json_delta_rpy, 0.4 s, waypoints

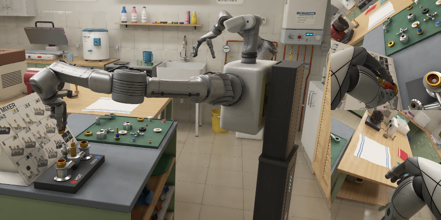R 445 -400 1238, 0 0 -100, 100 0 0, 104, tips 9 -10 133, 25 112 135, 7 113 135, -11 113 131. L 634 532 1028, 0 0 -100, -57 82 0, 9, tips 17 -39 134, 25 -65 135, 6 -63 134, -11 -47 60. Base. Camera -352 1360 1464, 49 -82 -28, -85 -52 2

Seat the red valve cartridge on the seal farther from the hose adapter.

{"right": {"position": {"x": 0.2, "y": -0.3, "z": -0.1}, "rotation": {"roll": 0.0, "pitch": -0.1, "yaw": 0.0}}, "left": {"position": {"x": -108.1, "y": 100.1, "z": 10.5}, "rotation": {"roll": 0.3, "pitch": 0.2, "yaw": 20.1}, "grip": 0.00, "thumb": {"thumb_x": -3.0, "thumb_y": -14.0, "thumb_z": -5.0}, "index": {"index_x": -1.3, "index_y": 9.4, "index_z": -2.9}, "middle": {"middle_x": -0.1, "middle_y": 5.1, "middle_z": -2.1}, "ring": {"ring_x": 0.0, "ring_y": 0.6, "ring_z": 0.1}}}
